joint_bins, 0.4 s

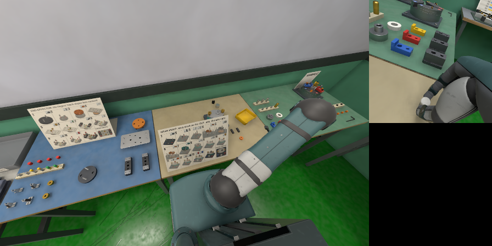R joints 67 52 107 -22 35, 325 -533 34, 39 -3 -92, -7 -100 0, 4, tips 15 33 124, 16 60 125, 6 44 69. Torso joints 694. Base. Camera 13 158 818, 59 -12 -80, -20 -98 0

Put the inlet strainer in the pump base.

128 122 131 131 128 0 128 128 128 128 128 128 128 128 126 128 128 128 128
